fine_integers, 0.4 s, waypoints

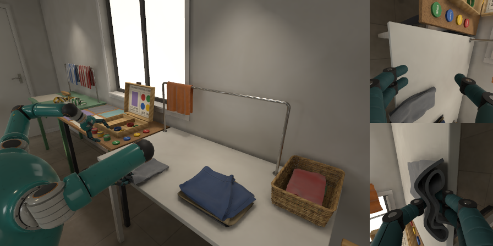R 481 -21 41, 87 -1 -50, -50 1 -87, 1, tips 0 -10 146, 12 8 147, -12 7 147. L 510 268 203, 64 0 -77, 77 -1 64, 79, tips 0 49 146, 12 -48 147, -12 -48 146. Base. Camera -13 -823 695, 71 60 -36, 64 -76 0
48100,-2148,4112,-15738,15959,-9150,91,0,-1033,14631,1152,805,14725,-1151,732,14697,51027,26758,20256,18300,18123,6609,7925,0,4866,14568,1151,-4769,14663,-1152,-4768,14646,0,0,0

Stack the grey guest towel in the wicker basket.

55899,-2238,17953,-16478,16726,-8377,0,0,2467,12322,1152,-1907,13123,-1152,-1952,13212,51023,26760,20256,18300,18124,6610,7968,0,4854,14565,1152,-4828,14661,-1151,-4806,14645,9,-6,0
